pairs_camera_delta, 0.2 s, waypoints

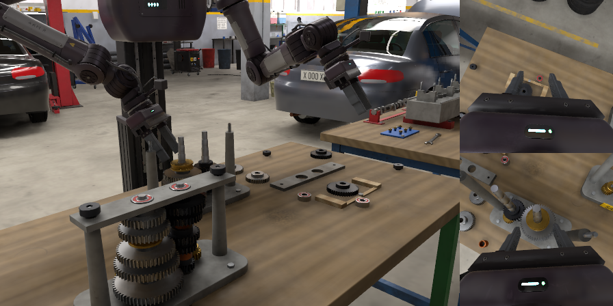R -148 -2 1046, 55 83 9, -26 27 -93, 68. L 325 -113 1035, 50 87 -3, -50 25 -83, 53. Base. Camera 439, -1 -96 -29

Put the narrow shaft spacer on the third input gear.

R: position x=-12 y=-15 z=+20 rotation rx=+0.0 ry=-5.6 rz=-1.7 | L: position x=-1 y=-1 z=+0 | base forward=+0 left=+0 turn_left=+0.0
